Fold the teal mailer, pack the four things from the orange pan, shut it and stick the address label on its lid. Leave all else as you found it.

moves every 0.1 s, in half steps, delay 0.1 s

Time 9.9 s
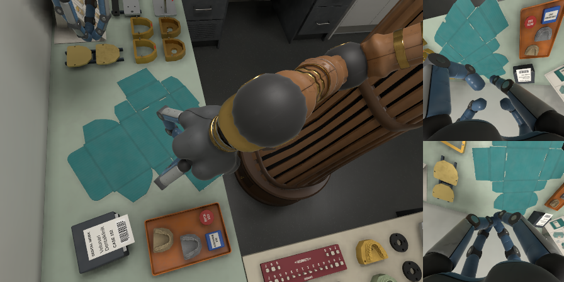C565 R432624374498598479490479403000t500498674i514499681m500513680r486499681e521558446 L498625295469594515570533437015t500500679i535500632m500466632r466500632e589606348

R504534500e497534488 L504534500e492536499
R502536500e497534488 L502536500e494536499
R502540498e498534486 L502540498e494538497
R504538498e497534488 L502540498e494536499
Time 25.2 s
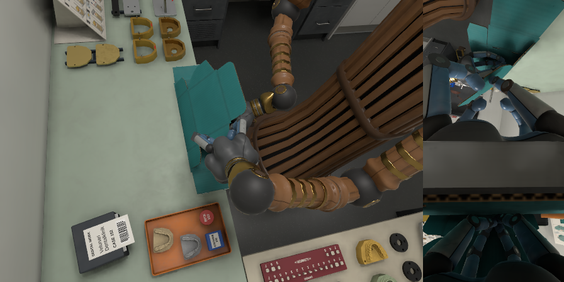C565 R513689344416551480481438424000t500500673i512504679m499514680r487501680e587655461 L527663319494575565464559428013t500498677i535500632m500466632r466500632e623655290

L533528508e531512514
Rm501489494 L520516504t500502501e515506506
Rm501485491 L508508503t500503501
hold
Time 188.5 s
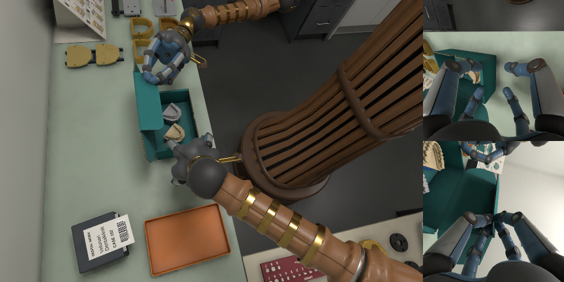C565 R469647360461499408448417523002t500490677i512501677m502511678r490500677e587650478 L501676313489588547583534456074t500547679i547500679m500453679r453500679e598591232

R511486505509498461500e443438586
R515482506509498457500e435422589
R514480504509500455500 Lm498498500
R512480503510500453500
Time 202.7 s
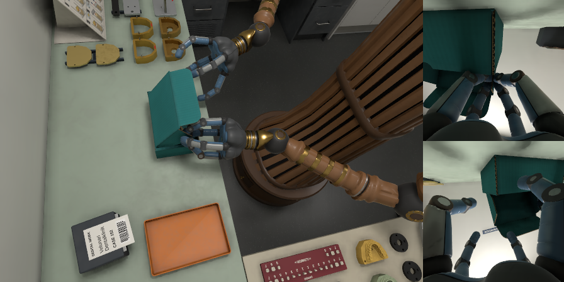C565 R497661383418521446523426437108t500437679i584485677m500564679r436500679e587624518 L497665323400497496501572430002t500511677i512500677m501489678r489500677e660654279

R507468529518504466500i486510501 Lt503478485
R505466527516502464500 Lt503478485
R502464516517504462500 Lt503478484i464505470
R499464508519504460500e385378488 Lt503478484
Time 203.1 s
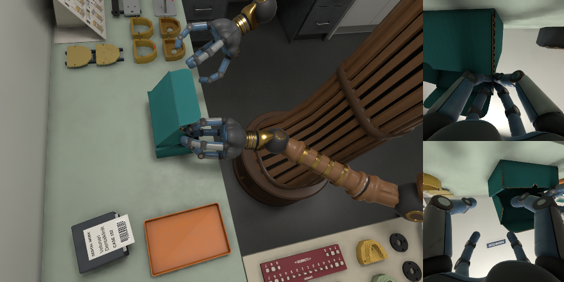C565 R498655389426547452502431428108t500437679i565500679m500564679r436500679e567601523 L497665323400497496501572430002t500511677i512500677m501489678r489500677e660654279

R498466496519504460500e383376470 Lt503478485
R495466487519504460500e393384455 Lt503478485m491539467
R492466481519504460500 Lt503478485
R489466473519504460500 Lt503478485
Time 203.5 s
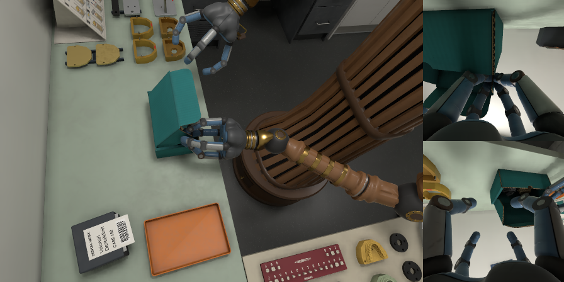C565 R498648388443573462481444420108t500437679i564500679m500564679r436500679e544576515 L497665323400497496501572430002t500511677i512500677m501489678r489500677e660654279

R488466466519504460500e422424426 Lt503478485
R486466464519506458500e431440421 Lt503478485i463505470r531490477
R486466462519506456500 Lt503478485
R485464458520504454500 Lt503478485
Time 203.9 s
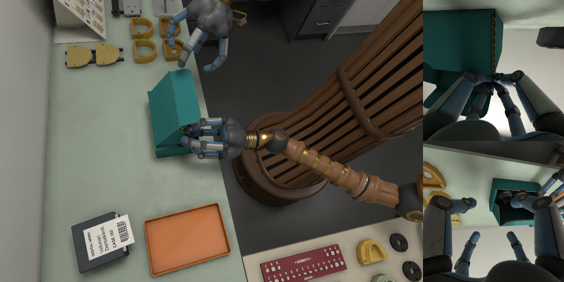C565 R496642382468591476464464414108t500437679i564500679m500564679r436500679e529561499 L497665323400497496501572430002t500511677i512500677m501489678r489500677e660654279

R483462454522506452500 Lt503478485
R482466448522506450500 Lt503478485
R481474439520506450500 Lt503478485
R480482433520506454500e458502360 Lt503478485
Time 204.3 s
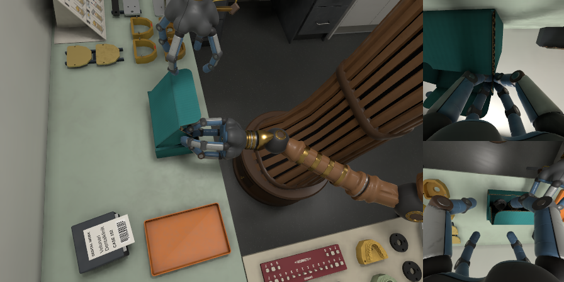C565 R494635372503600491453494412108t500437679i564500679m500564679r436500679e517555474 L497665323400497496501572430002t500511677i512500677m501489678r489500677e660654279

R482494429519504460500e467508353 Lt504478485
R483504425516504466500e479514356 Lt504478485m490539467
R486510428513504471500 Lt504478485
R486508432511502475500 Lt504478485
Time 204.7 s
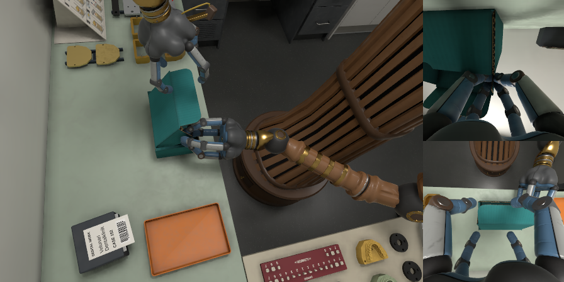C565 R490635356533594504452521415108t500437679i564500679m500564679r436500679e513558444 L497665323400497496501572430002t500511677i512500677m501489678r489500677e660654279

R487512438511502477500 Lt504478485
R490524448510502481500 Lt504478485m490539466
R494536463508502487500 Lt504478485r531489477
R498544484 Lt504479485
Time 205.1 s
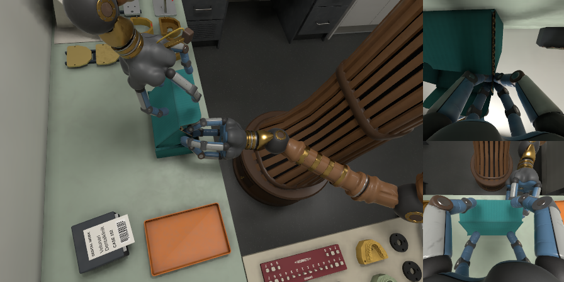C565 R488638343550586510456536418108t500437679i564500679m500564679r436500679e516565417 L497665323400497496501572430002t500511677i512500677m501489678r489500677e660654279

R502546500e508518481 Lt504479485m490540466
R505538507499500512500 Lt504479485
R509526507496500518500 Lt504479485r530489477
R511514505494500519500 Lt504479485
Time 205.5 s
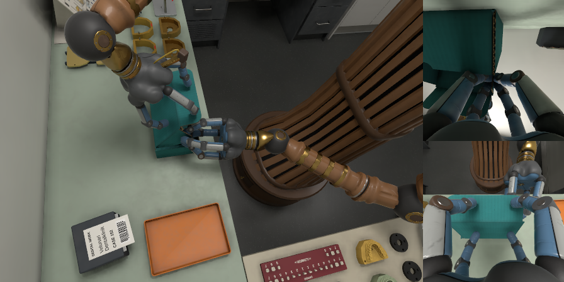C565 R489647342547588511455534418108t500437679i564500679m500564679r436500679e515567420 L497665323400497496501572430002t500511677i512500677m501489678r489500677e660654279

R511508505494500517500 Lt504479485i463506469
R508504503497502510500 Lt504479485
R504500502 Lt504479485
R502498502500500500500 Lt504479485
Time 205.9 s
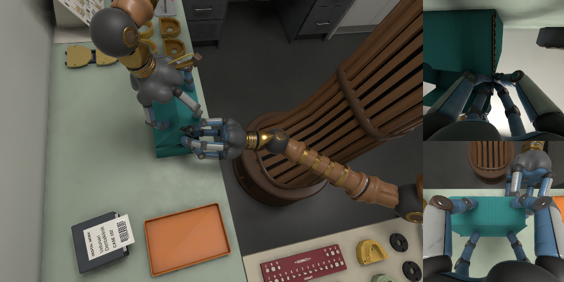C565 R490649342538592508451528417108t500437679i564500679m500564679r436500679e514566426 L497665323400497496501572430002t500511677i512500677m501489678r489500677e660654279

Lt504479485m489540465
Lt503486491i474503482m496529479r521496486
Lt501497498i493501496m498507496r505498497e491494491
L502502498t500501500i501500500m500499500r499500500
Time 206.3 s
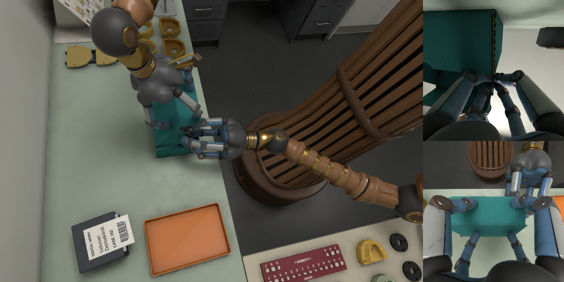C565 R490649342539592508451528417108t500437679i564500679m500564679r436500679e514566426 L497665323400497496501572430004t500512677i513499678m502488679r489500678e660654278

Lt500501500m500499500r499500500
Lt500502500i501501499m499499499r498500500
Lt500502500i501501499m499499499r498500500
Lt500503499i503502499m499498499r497500499
hold
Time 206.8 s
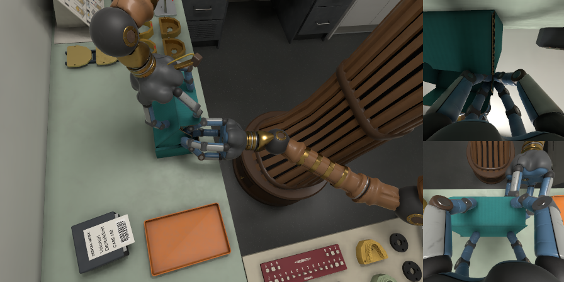C565 R490649342539592508451528417108t500437679i564500679m500564679r436500679e514566426 L497665323400498496501572430011t500515677i514498677m502484679r486500677e660653277

Lt500501500m499499499r499500500
Lt500499500i503503500
Li504504501m498501500e492500497
L502502500
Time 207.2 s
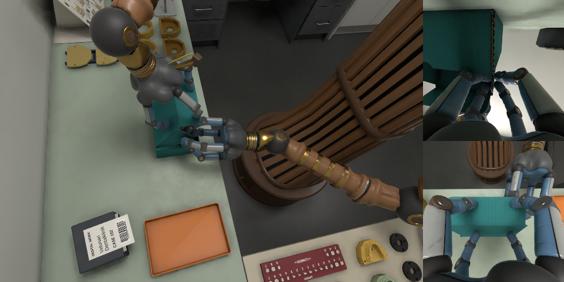C565 R490649342539592508451528417108t500437679i564500679m500564679r436500679e514566426 L497665323400498497501572431012t500515677i515498676m502483678r485500677e659653276

L502502498e488494486
Li504505501e484492482
L500502496i504505501e484492482
Li505505502m499502499e486492482
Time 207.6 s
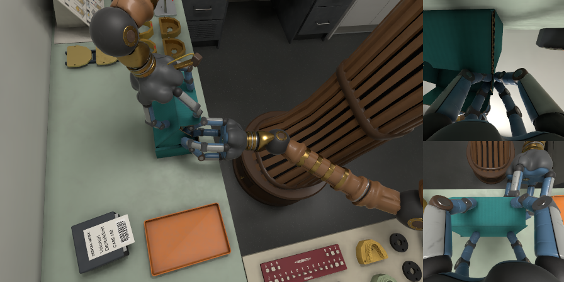C565 R490649342539592508451528417108t500437679i564500679m500564679r436500679e514566426 L498665323400498497501572431012t500515677i515498676m501483679r485500677e657651272

L507502495498502502500e487486474
L521504494498510502500i504506502e490468444
Ri499501500 L537504494498518502500e494450417
L551500492498526502500i502505501m498503499
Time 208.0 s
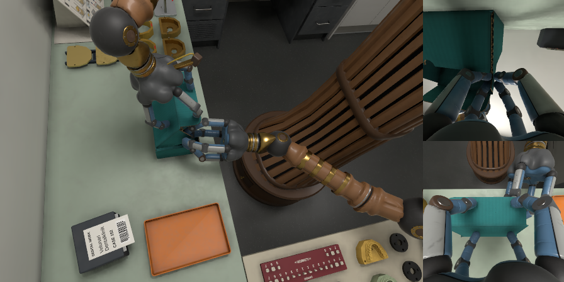C565 R490649343539592508451528417108t500437679i564500679m500564679r436500679e514566426 L500666323400498502497572431012t500515677i518501678m502483679r485500677e655644261

L555494480498530498500i501501501
L548484455497526490500i497497499
L537472430496522483500t500502501i498496499m500497500r498500500
L530466417496522479500t500503502i499497500m500496501r497500501
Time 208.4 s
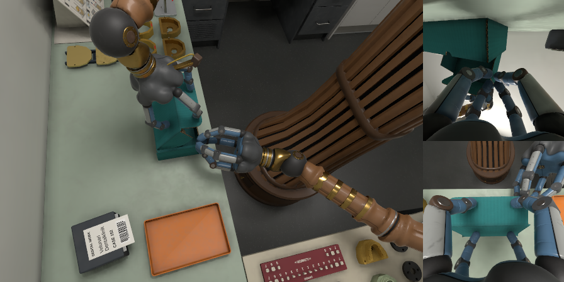C565 R490649342539592508451528417108t500437679i563501679m500564679r436500679e514566426 L511664316402504521488572432009t500515677i518502678m500486678r485500677e661626240

L529466413496520479500
Ri500499500 L528468419496518481500t500502501m500498501r498500501
L524470432498516482500
L518478452499512488500
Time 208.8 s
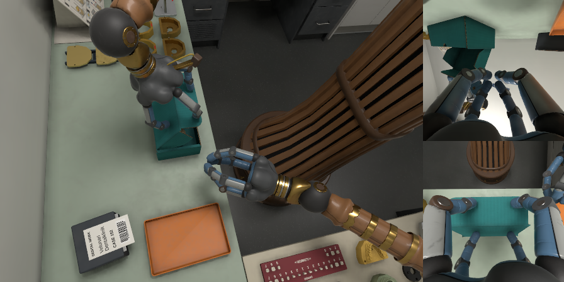C565 R490649342539592508451528417108t500437679i564500679m500564679r436500679e514566426 L517658298408519534490573432016t500518679i518500679m500482679r482500678e667603225

L509486473499508494500i501500500e524492501
L505494491e506498501
hold
hold
